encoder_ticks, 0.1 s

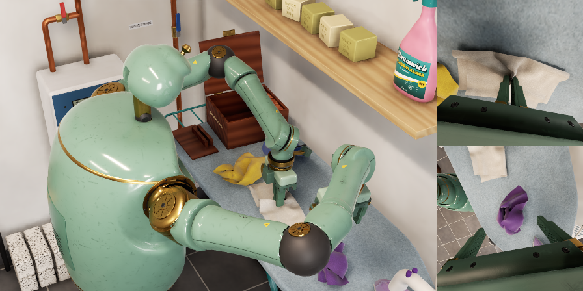R joints 140 64 -122 113 -94 94 -70, 450 -289 1019, 1 20 -98, 100 -9 -1, 110. L joints 116 3 -113 93 128 -79 101, 447 -38 899, -1 -1 -100, -10 -100 1, 6. Torso joints 263. Base. Camera -233 -1173 2016, 33 75 -58, 91 -41 -1
3640,2774,655,3335,979,3117,1254,110,3365,2077,758,3105,3502,1150,3195,6,263,0,0,2048

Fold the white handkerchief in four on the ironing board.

3640,2774,655,3335,979,3117,1254,110,3363,2077,757,3106,3500,1152,3195,41,263,0,0,2048
